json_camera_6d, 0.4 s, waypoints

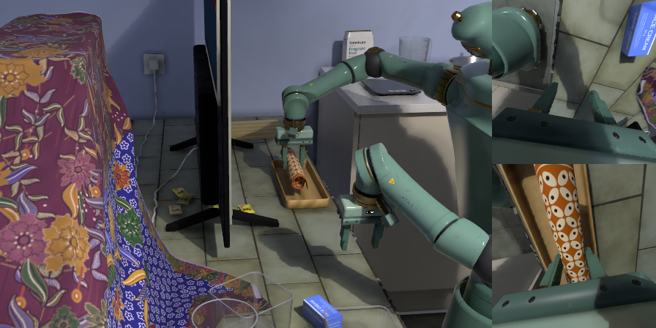R 148 2 1984, 0 93 36, -99 3 -10, 41. L 249 172 1383, -4 82 57, -99 5 -13, 60. Base. Camera 776, 0 -94 -35
{"right": {"position": [0.148, 0.002, 1.984], "rotation": [0.105, 0.355, -0.929, -0.994, 0.034, -0.100], "gripper": 0.041}, "left": {"position": [0.249, 0.172, 1.383], "rotation": [0.134, 0.574, -0.808, -0.990, 0.045, -0.132], "gripper": 0.060}, "base": [0.000, 0.000, 0.000]}

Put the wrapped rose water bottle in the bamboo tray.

{"right": {"position": [0.159, 0.035, 1.995], "rotation": [0.105, 0.354, -0.929, -0.994, 0.034, -0.099], "gripper": 0.029}, "left": {"position": [0.249, 0.172, 1.383], "rotation": [0.134, 0.574, -0.808, -0.990, 0.045, -0.132], "gripper": 0.060}, "base": [0.000, 0.000, 0.000]}
